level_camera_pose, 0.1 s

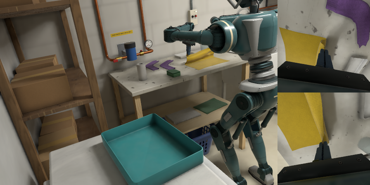R 558 413 1789, -6 99 12, -36 -13 92, 2. L 340 415 1702, -5 99 12, -37 -13 92, 2. Base. Camera 1390, -5 38 92, 99 14 0
R640603697494599512464487592002 L585604675495599512463487592002 B500500500

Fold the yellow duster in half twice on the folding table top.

R644603689493599515464484592004 L589603666494599515463483592004
